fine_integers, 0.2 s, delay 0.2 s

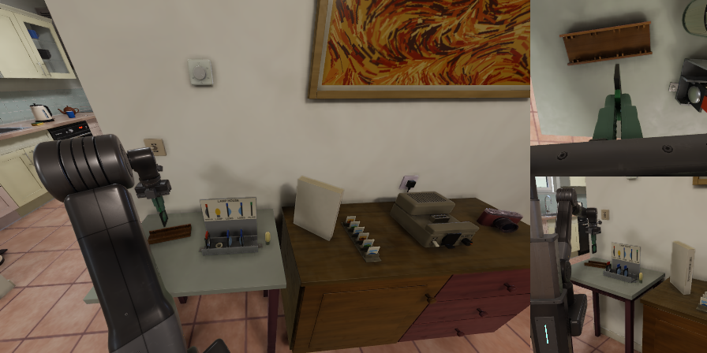R 632 -144 210, 0 0 -100, -50 -87 0, 5. Base. Camera -101 -62 679, 64 -60 -47, -68 -73 0
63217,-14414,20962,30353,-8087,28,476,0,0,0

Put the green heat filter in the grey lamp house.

53954,-20941,20918,30081,-8949,-2,0,2,4,0
